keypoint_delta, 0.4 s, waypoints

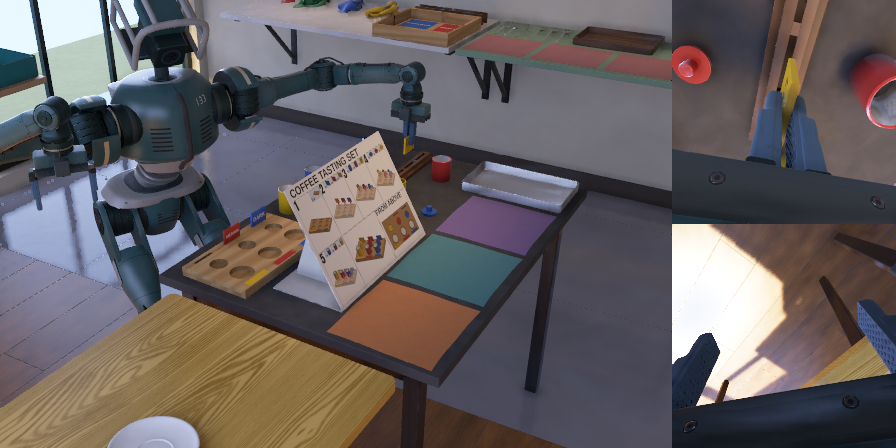R -614 794 1612, -1 100 0, 93 1 37, 110. L 220 900 2231, -1 100 0, 85 1 -52, 5. Base. Camera 1007, 0 47 88, 100 0 0

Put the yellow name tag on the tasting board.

R500500500 L446476443496499503504499499 B500500500
